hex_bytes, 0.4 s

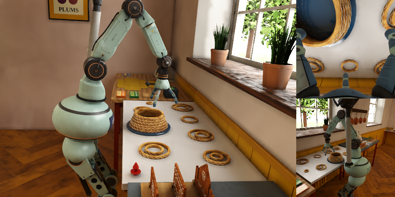R 100 435 1432, -1 100 -2, 42 2 91, 142, tips 0 -97 137, 84 49 137, -84 49 137. Base. Camera 1359, 1 28 96, 100 -5 0

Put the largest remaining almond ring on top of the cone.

748CB483B800800800000800800800800800800800800800800800800
